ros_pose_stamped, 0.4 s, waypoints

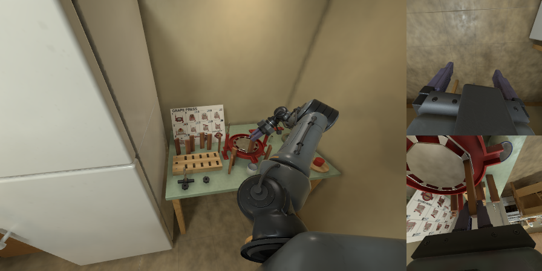R -84 -772 948, 65 14 -75, -20 98 1, 17. L 350 159 691, 0 0 -100, 0 -100 0, 94. Base. Head -85 37. Camera 167 -87 1465, 6 -80 -60, -100 -8 0
right_pose: {position: {x: -0.0841, y: -0.7723, z: 0.9476}, orientation: {x: -0.091, y: 0.930, z: 0.040, w: 0.354}}
right_gripper: {position: 0.0172}
left_pose: {position: {x: 0.3500, y: 0.1592, z: 0.6912}, orientation: {x: 1.000, y: 0.000, z: 0.000, w: 0.000}}
left_gripper: {position: 0.0940}
base: {forward: 0.0000, left: 0.0000, turn_left: 0.000}
head: {pan: -1.490, tilt: 0.646}

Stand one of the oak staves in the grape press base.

right_pose: {position: {x: -0.0839, y: -0.7722, z: 0.9467}, orientation: {x: -0.091, y: 0.930, z: 0.039, w: 0.353}}
right_gripper: {position: 0.0382}
left_pose: {position: {x: 0.3498, y: 0.1597, z: 0.6916}, orientation: {x: 1.000, y: 0.000, z: 0.000, w: 0.000}}
base: {forward: 0.0000, left: -0.0001, turn_left: 0.000}
head: {pan: -1.489, tilt: 0.647}
